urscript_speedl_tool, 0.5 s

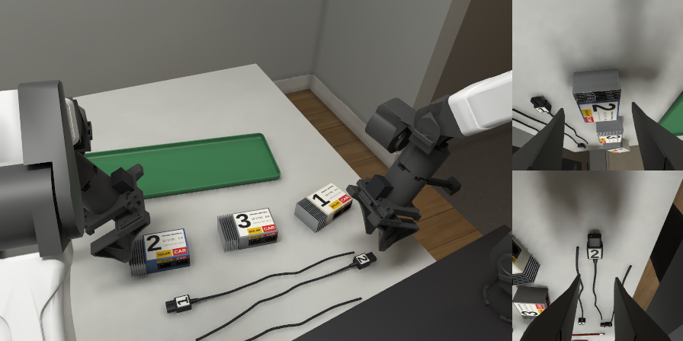R 251 595 490, -39 90 -19, 35 -5 -93, 38. L -180 599 466, 51 85 14, -27 0 96, 75. Camera 667, 5 68 73, 100 -7 0

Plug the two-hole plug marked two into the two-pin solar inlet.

speedl(in_tool([0.005, 0.009, 0.063, -0.01, -0.01, -0.01]), a=5) # right
rq_move(126) # right
speedl(in_tool([0.012, 0.000, 0.051, 0.01, 0.00, 0.03]), a=5) # left
rq_move(0) # left
